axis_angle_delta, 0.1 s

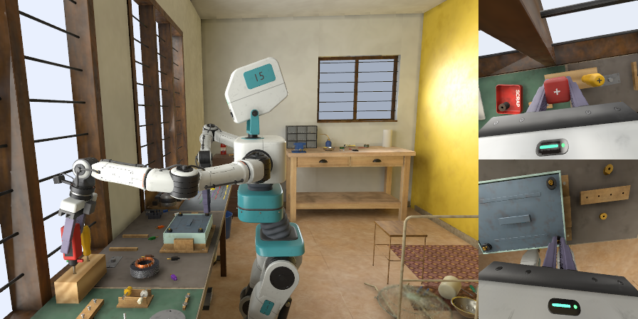R 297 -97 102, -1 0 -100, -23 -97 0, 8. L 638 457 165, 29 1 -96, 2 -100 -1, 42. Base. Camera 43 1364 576, 6 -99 -15, -100 -6 -2

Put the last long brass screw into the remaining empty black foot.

right position: 0.0 0.0 -0.3; rotation: 0.41 -0.90 0.12 0.1; gripper: 0.0
left position: 0.0 0.0 0.1; gripper: 3.2
base: 0.0 0.0 0.0
